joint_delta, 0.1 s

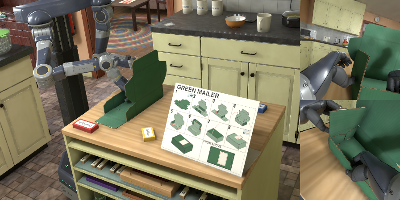R joints 33 63 -88 87 62 -64 29, 491 -35 20, -28 8 -96, 85 49 -21, 0, tips 18 41 123, 20 55 124, 3 50 123, -11 45 119, -27 53 109. L joints 32 -9 -30 99 72 -15 -27, 540 113 70, 66 -62 -42, -74 -47 -48, 41, tips 11 -23 123, 21 -79 125, 4 -79 125, -12 -80 122, -27 -82 109. Torso joints 601. Base. Camera 1815 -1149 885, -64 62 -46, 73 68 -9

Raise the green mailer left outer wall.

R493495495493502503495500t504541474i499477489m501493496r500500500l500500500 L489498495498518514464518t514519502i500500500m500500500r500500500l500500500 B500500500
